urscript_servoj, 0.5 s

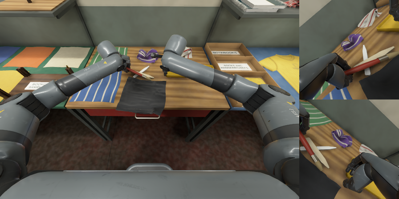R joints 56 43 -57 100 40 -81 67, 641 -92 853, -9 1 -100, 99 -7 -9, 22, tips 17 28 124, 25 66 124, 6 66 124, -14 67 121. L joints 50 47 -53 92 44 -61 41, 686 145 820, 0 0 -100, -97 23 0, 0, tips 18 -44 120, 24 -56 123, 6 -58 123, -13 -56 121. Torso joints 561. Base. Head 0 55. Camera 122 0 1305, 57 0 -82, 0 -100 0
servoj([0.9730, 0.7590, -0.9926, 1.7496, 0.7065, -1.4148, 1.1740]) # right
rq_move(197) # right
set_thumb([0.017, 0.028, 0.124]) # right
set_index([0.025, 0.066, 0.124]) # right
set_middle([0.006, 0.066, 0.124]) # right
set_ring([-0.014, 0.067, 0.121]) # right
servoj([0.8707, 0.8201, -0.9247, 1.6118, 0.7601, -1.0608, 0.7242]) # left
rq_move(255) # left
set_thumb([0.018, -0.044, 0.120]) # left
set_index([0.024, -0.056, 0.123]) # left
set_middle([0.006, -0.058, 0.123]) # left
set_ring([-0.013, -0.056, 0.121]) # left
set_torso([0.561])
set_base([0.000, 0.000, 0.0000])
set_head([-0.0009, 0.9592])

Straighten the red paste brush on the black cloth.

servoj([0.8861, 0.8313, -0.9087, 1.6306, 0.7817, -1.0891, 0.7196]) # left
set_thumb([0.017, -0.043, 0.123]) # left
set_index([0.024, -0.052, 0.125]) # left
set_middle([0.006, -0.054, 0.124]) # left
set_ring([-0.013, -0.051, 0.121]) # left
